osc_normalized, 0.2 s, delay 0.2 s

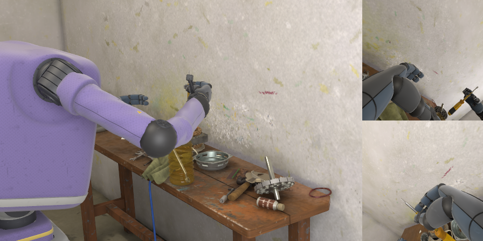R 574 -154 951, -3 100 3, 100 4 -5, 0, tips 17 29 106, 26 44 106, 7 44 106. L 522 163 848, 7 -100 1, -100 -7 -2, 83, tips 17 11 104, 26 -92 107, 7 -92 107. Camera -434 -1761 1369, 50 83 -27, 85 -53 -6

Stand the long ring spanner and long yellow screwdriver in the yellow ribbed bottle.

[0.021, 0.020, 0.005, 0.034, 0.049, -0.058, 1.00, 0.000, 0.000, 0.000, 0.000, 0.000, 0.000, 0.000, 0.000, 0.000, 0.001, 0.002, -0.001, 0.000, 0.000, 0.000, -1.00, 0.000, 0.000, 0.000, 0.000, 0.000, 0.000, 0.000, 0.000, 0.000]
